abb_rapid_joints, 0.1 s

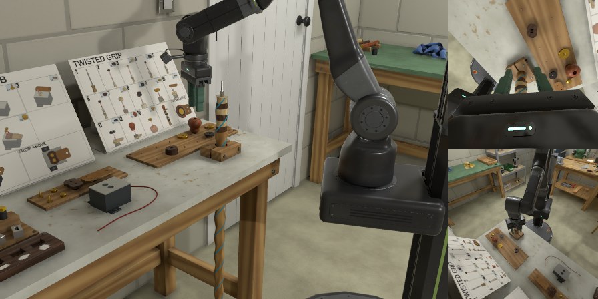R joints 0 33 83 0 64 -39, 552 -67 162, -1 0 -100, 63 -78 0, 44. Torso joints 422. Base. Camera 169 1306 600, 20 -91 -37, -98 -22 2
MoveAbsJ [0.1,33.0,83.5,-0.1,63.8,-39.1], vmax, fine, tool0;
g_MoveTo 44.1;
Set_torso [422.4];
Set_base [0.0,0.0,0.0];

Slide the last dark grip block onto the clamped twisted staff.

MoveAbsJ [-0.8,39.1,79.6,-0.1,61.0,-36.7], vmax, fine, tool0;
Set_base [0.0,-0.1,0.0];
